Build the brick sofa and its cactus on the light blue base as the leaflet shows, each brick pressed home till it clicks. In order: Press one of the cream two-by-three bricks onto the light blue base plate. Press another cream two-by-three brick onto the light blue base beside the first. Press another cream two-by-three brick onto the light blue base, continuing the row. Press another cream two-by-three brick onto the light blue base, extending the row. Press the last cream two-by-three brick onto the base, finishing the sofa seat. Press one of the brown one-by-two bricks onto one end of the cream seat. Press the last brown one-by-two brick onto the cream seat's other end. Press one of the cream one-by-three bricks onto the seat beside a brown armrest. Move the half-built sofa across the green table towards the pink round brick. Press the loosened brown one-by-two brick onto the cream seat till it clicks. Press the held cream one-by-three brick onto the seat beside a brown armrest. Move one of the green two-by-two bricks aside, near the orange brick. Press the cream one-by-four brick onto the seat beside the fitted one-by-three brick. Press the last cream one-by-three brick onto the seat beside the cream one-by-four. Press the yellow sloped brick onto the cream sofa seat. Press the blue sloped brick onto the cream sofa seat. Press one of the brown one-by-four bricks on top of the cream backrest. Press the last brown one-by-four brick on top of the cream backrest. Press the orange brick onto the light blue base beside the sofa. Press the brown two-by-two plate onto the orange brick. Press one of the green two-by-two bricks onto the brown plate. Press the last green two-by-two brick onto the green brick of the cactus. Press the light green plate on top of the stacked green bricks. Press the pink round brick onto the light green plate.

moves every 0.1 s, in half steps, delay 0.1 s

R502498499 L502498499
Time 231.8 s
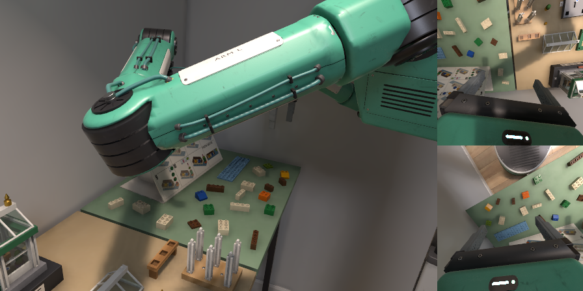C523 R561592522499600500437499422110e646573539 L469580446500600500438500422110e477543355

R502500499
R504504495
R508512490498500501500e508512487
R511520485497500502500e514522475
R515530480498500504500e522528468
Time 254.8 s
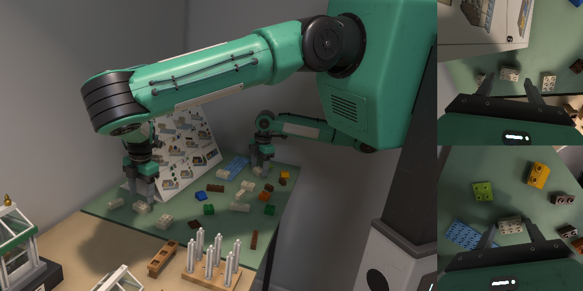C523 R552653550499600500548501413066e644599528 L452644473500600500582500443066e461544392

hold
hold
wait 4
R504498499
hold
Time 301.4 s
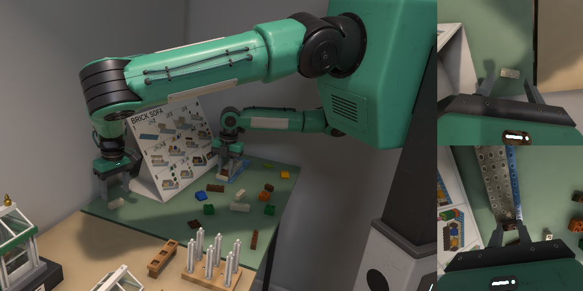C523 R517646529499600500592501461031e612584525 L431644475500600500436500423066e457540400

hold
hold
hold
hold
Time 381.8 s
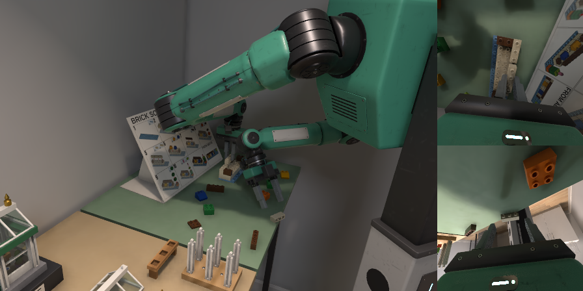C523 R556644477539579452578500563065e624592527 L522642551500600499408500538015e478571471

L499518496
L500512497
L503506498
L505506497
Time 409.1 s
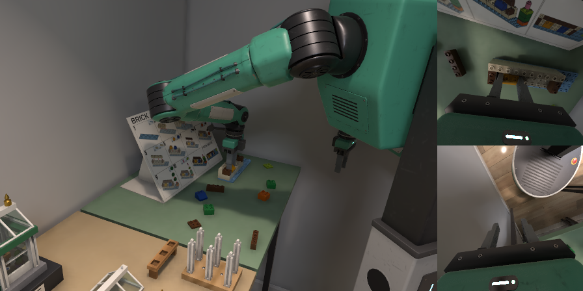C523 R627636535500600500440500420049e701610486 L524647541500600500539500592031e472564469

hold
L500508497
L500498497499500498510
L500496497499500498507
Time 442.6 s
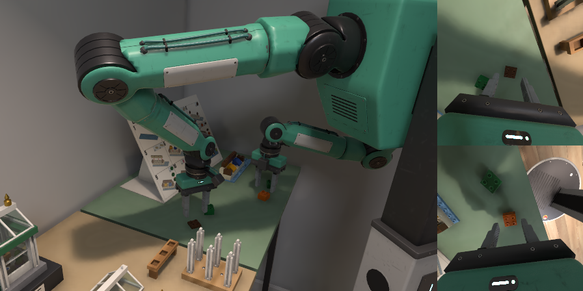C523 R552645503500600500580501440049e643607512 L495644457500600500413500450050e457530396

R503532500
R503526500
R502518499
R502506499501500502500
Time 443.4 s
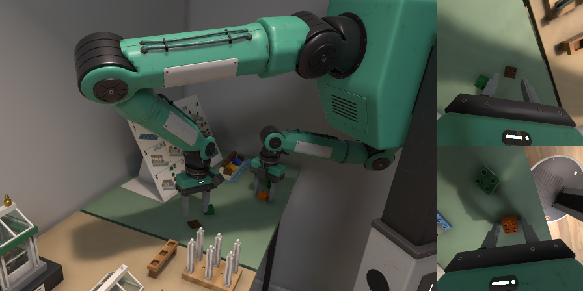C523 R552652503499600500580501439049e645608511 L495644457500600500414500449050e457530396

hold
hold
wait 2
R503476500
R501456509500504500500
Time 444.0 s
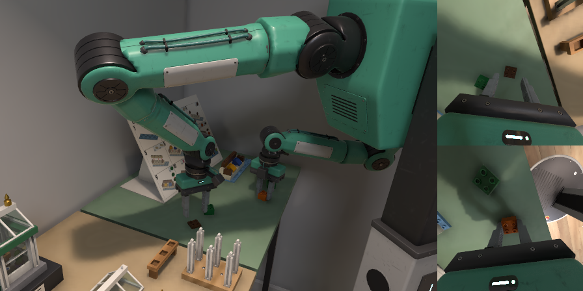C523 R552652503499600500580501439030e645608511 L495644457500600500414500449050e457530396

R496454547500520500500
R493468588500538500500
R491482616500548500500
R490494629500554500500
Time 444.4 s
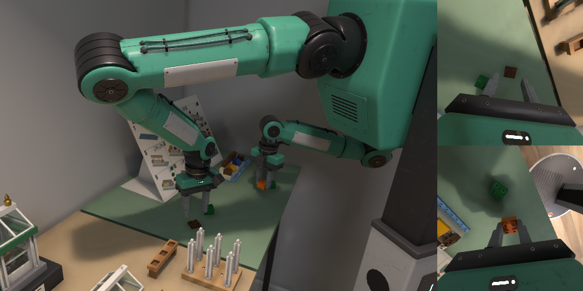C523 R551644512499600500570501429030e643606514 L495644457500600500414500449050e457530396

R489498634500556500500
R488498633502556499500
R487496636503556500500
R488496633503556500500
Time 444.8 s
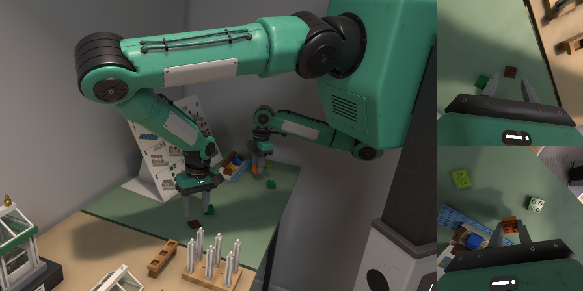C523 R548644540500600499537500407030e638602520 L495644457500600500414500449050e457530396

R490498636503558500500
R486498634503558500500
R477498621503560500500
R465496597500560500500
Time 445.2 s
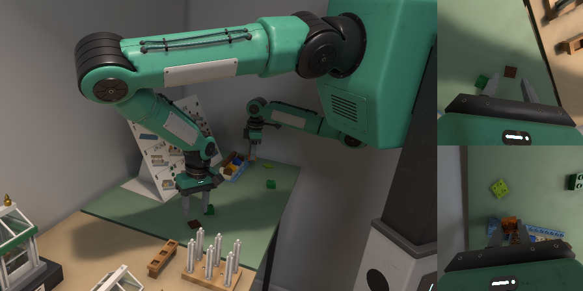C523 R545644569500600500496500400030e629593528 L495644457500600500414500449050e457530396

R459502546503548500500
R462506497503530500500
R477506482503514500500
hold
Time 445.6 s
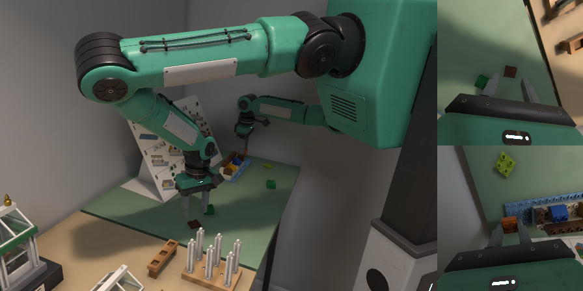C523 R537645580500600500463500407030e616583531 L495644457500600500414500449050e457530396

hold
hold
R503510500
R502522499501498502500
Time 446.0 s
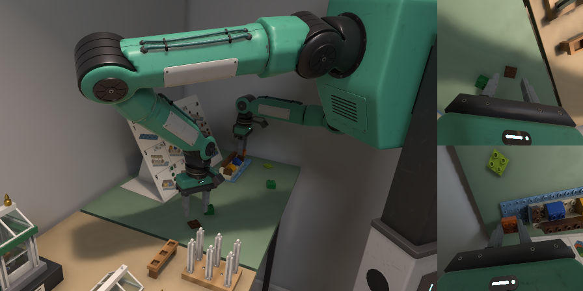C523 R536646580500600500461500408030e615583531 L495644457500600500414500449050e457530396

R502522499
R500514500
R502506499
R507500495
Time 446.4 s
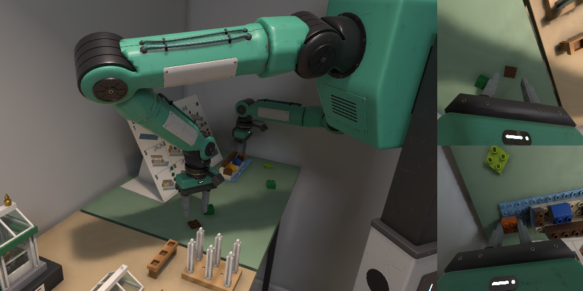C523 R536650580500600501462500408030e615583530 L495644457500600500414500449050e457530396

R503500498
R498500501
R497500502
hold
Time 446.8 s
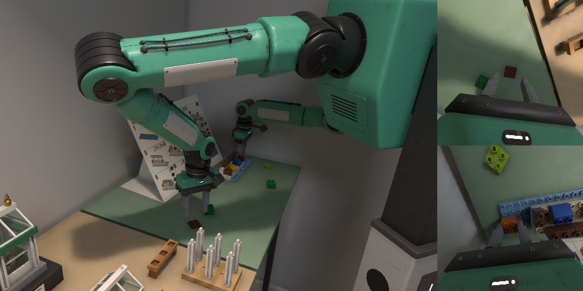C523 R536650580500600501462500408030e614582530 L495644457500600500414500449050e457530396

hold
hold
R503510498
R503518498
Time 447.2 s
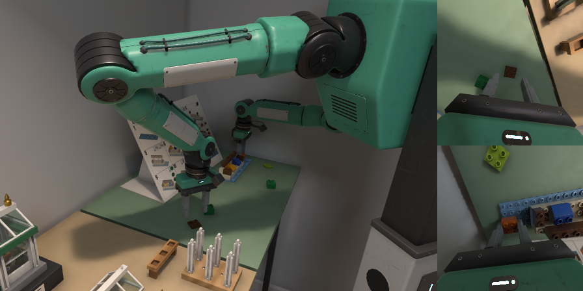C523 R535650580500600501462500408030e614582530 L495644457500600500414500449050e457530396

R503520498
hold
R503508498
R502500499500500500510
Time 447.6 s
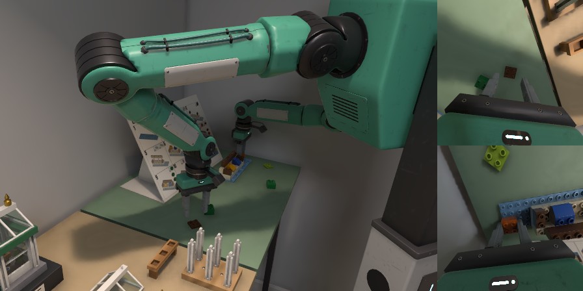C523 R535651580500600501462501408030e613581530 L495644457500600500414500449050e457530397

R502498499500500500507
R503496498
hold
hold
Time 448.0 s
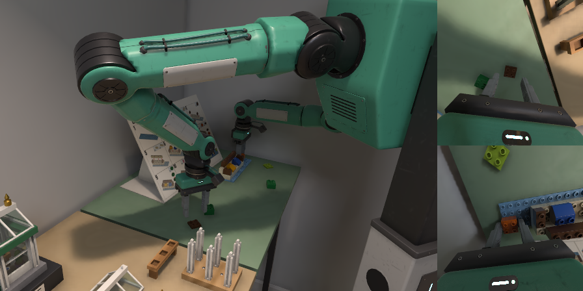C523 R535651580500600501462500408037e613582530 L495644458500600500414500449050e457530396

hold
hold
R502474499 L502514499500502500500
R507446495500500500512 L502528499
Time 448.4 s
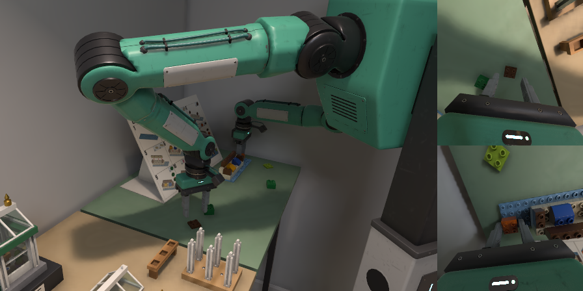C523 R535651580500600501462500408037e613582530 L495644457500600500414500449050e457530396

R530426479500496500500 L502538499
R561424458500490500500 L503538500
R594448435500484500500 L504530499
R613476421499482498500 L504518499500500503471
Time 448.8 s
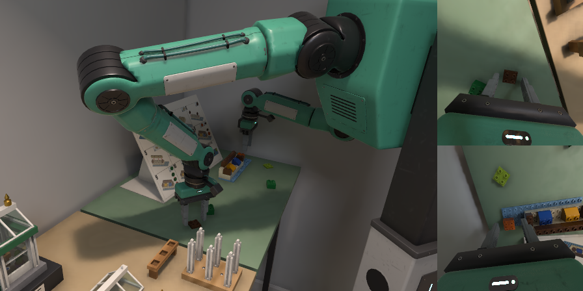C523 R543636574499600501466501406049e622589529 L494653457500600500413500450050e457536398

R623496414498480497500 L502508499
R620500414499480498500 L502502499500500500500
R622502413499480498500
R622502413497480500500
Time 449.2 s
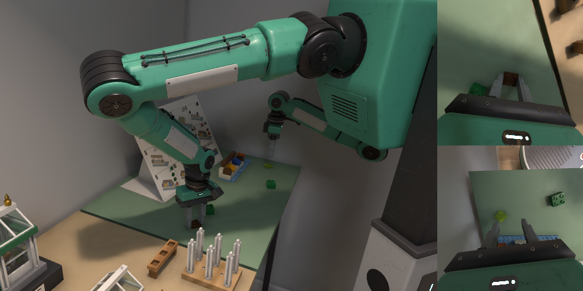C523 R567635557499600502480501402049e647604521 L495654457500600500413500450031e457538399

R620500414496480498500
R620500417498480497500
R619502415499480498500
R612504419499482498500
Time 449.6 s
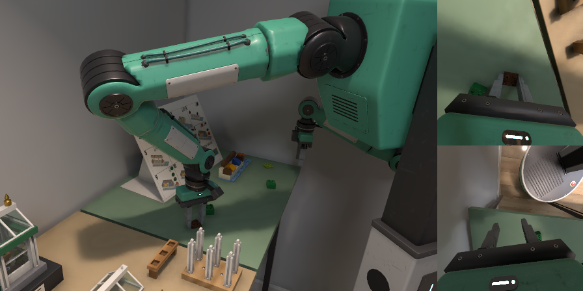C523 R592634540499600501494501400049e672610512 L495654457500600500413500450031e457538399

R589508438499486498500
R562510457499490498500
R534506476499494498500
hold
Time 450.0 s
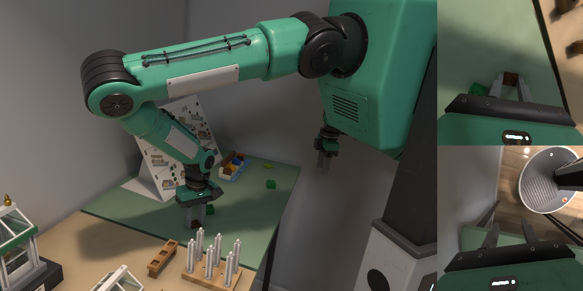C523 R608636528500600501503501400049e693609504 L495654457500600500413500450031e457538399

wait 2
R502500499
hold
L502500499
R502500499
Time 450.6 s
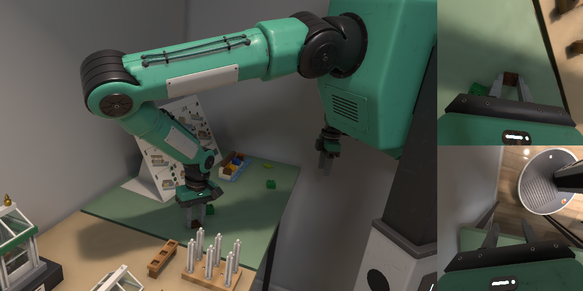C523 R609636528500600500503500400049e694609503 L495654457500600500413500450031e457538399

hold
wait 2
L502478499
L503450500
L506416513500498500500
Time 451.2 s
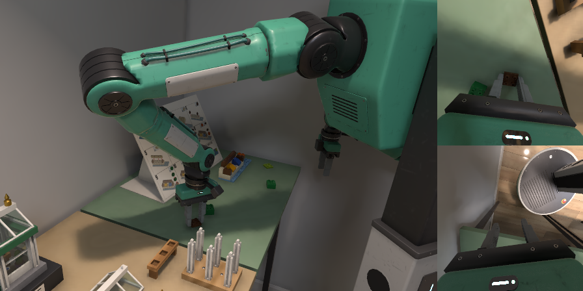C523 R609636528500600500503500400049e694609503 L495651457500600500413500450031e457537398

L514400534500494500500
R504500499 L525422571500490500500
L534454605500484500500e496564554
L541480625499482498500
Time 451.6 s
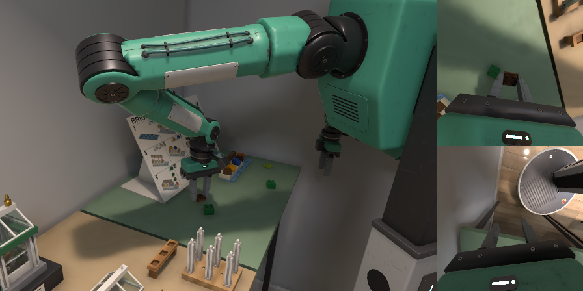C523 R609636528500600500503500400049e694609503 L498635468500600500416500445031e456531398

L541492630500482500500
L543498628500482500500
L543498628501482502500
L543496628501482502500
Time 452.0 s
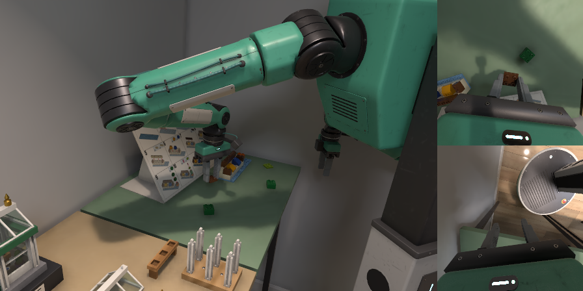C523 R609636528500600500503500400049e694609503 L506634495501600499425500434031e458552417

L543496628501480502500e535566620
L540498628500480500500
L541498630500482500500
L543498628503482500500
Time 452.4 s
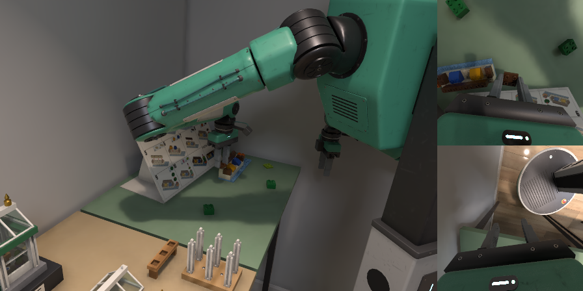C523 R609636528500600500503500400049e695609503 L514634523501600499435500424031e465567441

L543498628503480500500
L540498628501480502500
L540496628501482502500
L540498628503482500500e572500611
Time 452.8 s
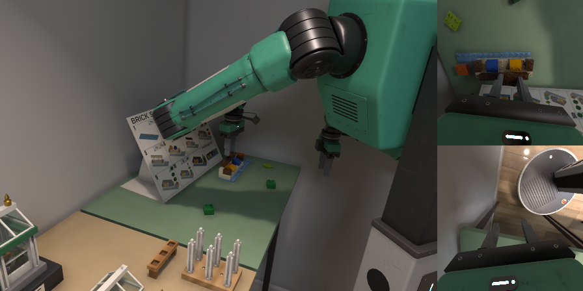C523 R609636528500600500503500400049e695609503 L523634550500600499446499416031e478574466

L540502623503482500500e577492607
L538516617503482500500e584492600
L536530601503484500500
L533538558503488500500
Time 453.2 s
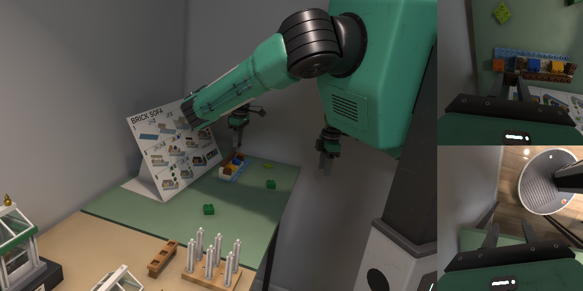C523 R609637528500600500503500400049e695609503 L531636576501600499458499409031e494574488

L528538512503492500500
L514526492
hold
hold
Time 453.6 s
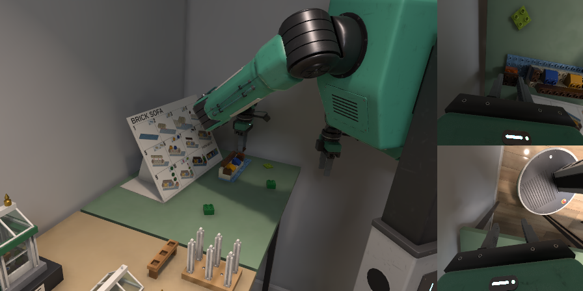C523 R609636528500600500503500400049e695609503 L536642580500600500462500408031e503576494

hold
hold
L500498497
L500506497
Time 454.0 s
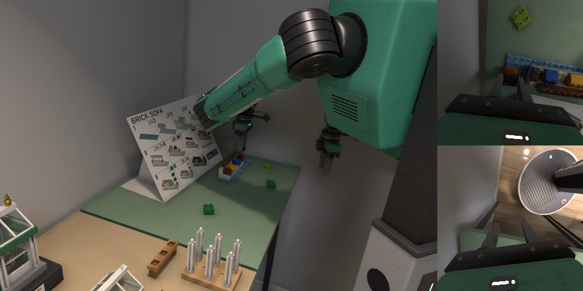C523 R609637528500600500503500400049e695609503 L536643580501600500462500408031e503576494

L502520496
L500524497498498501500
L498520497
L499510498501500502500
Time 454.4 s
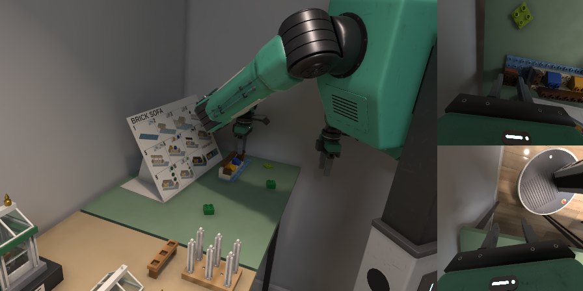C523 R609636528500600500503500400049e695609503 L536646580500600499463499407031e504577494

L505504497
L503500498
L498500497
L493502497
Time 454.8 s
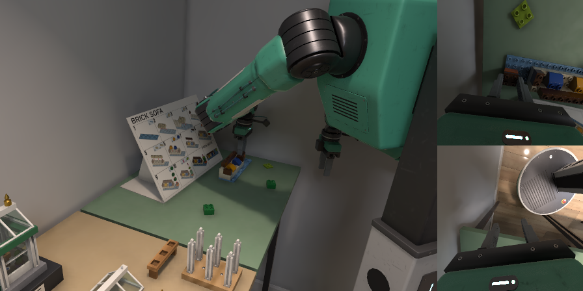C523 R609636528500600500503500400049e695609503 L536647580499600500462499407031e505577494

hold
hold
hold
L500510497
L502518496
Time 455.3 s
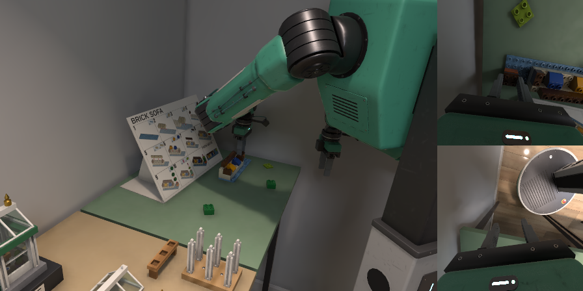C523 R609636528500600500503500400049e695609503 L535647580500600500462500407031e505577493

L501520494
L501516494
L502508496
L500500497499500498510
L500498497499500498507
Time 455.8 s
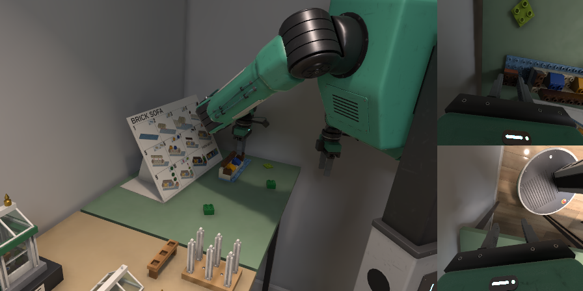C523 R609637528500600500503500400049e695609503 L535648580499600500462500407031e505577494

hold
hold
hold
L500496497
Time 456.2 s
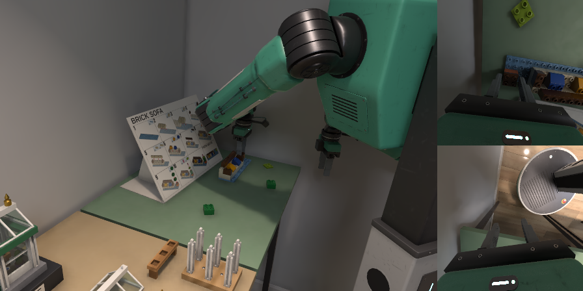C523 R609636528500600500503500400049e695609503 L536648580500600499462499407038e505578493

hold
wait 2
L500476497
L498452497500502500512
L483436485500510500500e465476495
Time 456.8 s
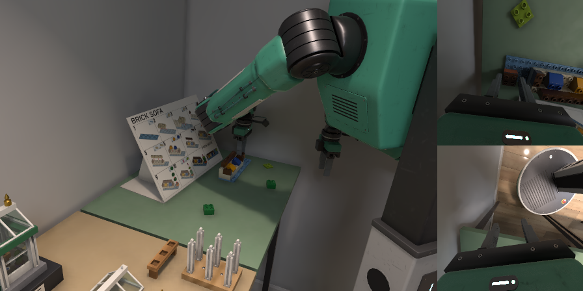C523 R609637528500600500503500400049e695609503 L536647580500600499462499407038e504577493

R496498498 L466438465500520500500e445476480
R481500497 L459458426500528500500e425488445
R458500495 L462486385500532500500
R425500494500502500500 L462498365500534500500
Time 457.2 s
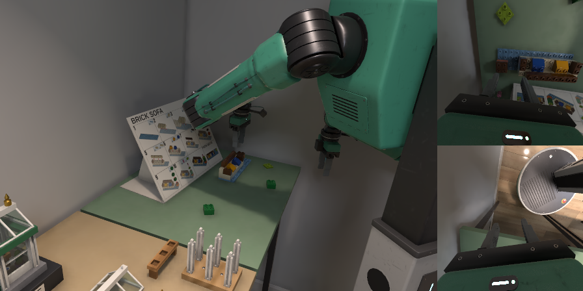C523 R608637528500600500503500400049e693609503 L530635572500600500451500413050e493574487

R397500492 L464500361497534500500
R377502491500502500500 L464500361497536500500
R372504492500502500500 L464502361499536498500e429476391
R379512491500502500500 L464500364500534500500
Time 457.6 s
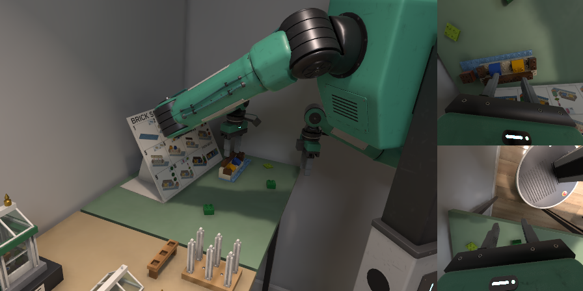C523 R588637527500600500502500400049e673612506 L523635545500600500431500428050e476573464

R389522492501502502500 L466500360498534501500
R417526492501502502500 L467500362497536500500
R448526495 L467500362499536498500
R477516499 L468502364500534500500
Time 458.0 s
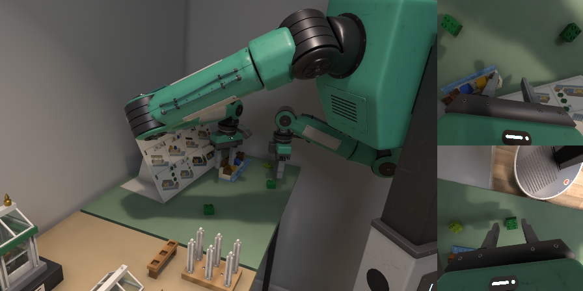C523 R565641525501600500501500400049e652611506 L515635517500600500415500447050e464566441

L469506368500534500500
L469522375498532501500
L472536386498530501500
R502500499 L479540414499522498500
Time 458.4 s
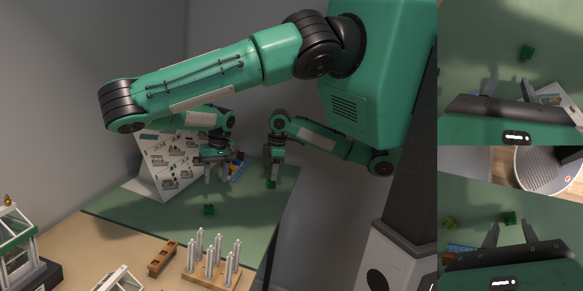C523 R561643525501600500500500400049e650611506 L508637489500600500405500470050e458552417

L488534445499514498500
L495520472
hold
hold
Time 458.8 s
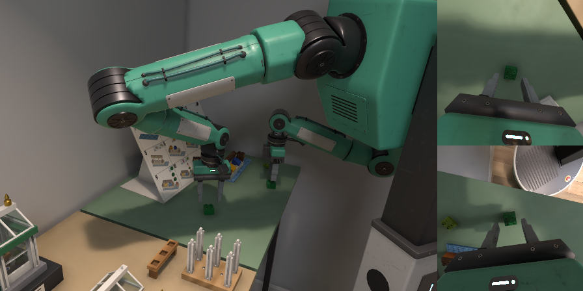C523 R561643525500600500500500400049e650611506 L505644476500600500402500481050e457547409

hold
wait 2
L503498500
R503496498
hold
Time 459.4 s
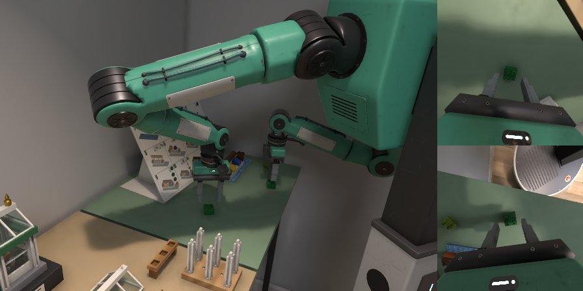C523 R561643525500600500500500400049e650611506 L505644476500600500402500481050e457547409

hold
hold
R503512500500500503500
R501526502
R503534500
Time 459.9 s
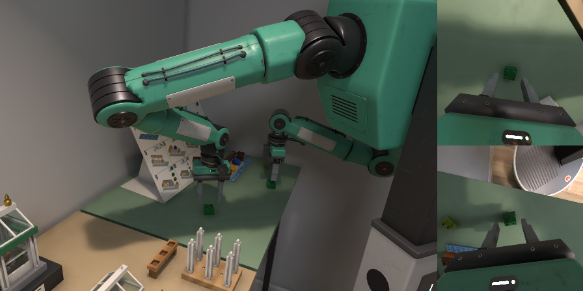C523 R561644525500600500500500400049e650611506 L505644476500600500402500481050e457547409

R502532499
R502526499
R502518499
hold
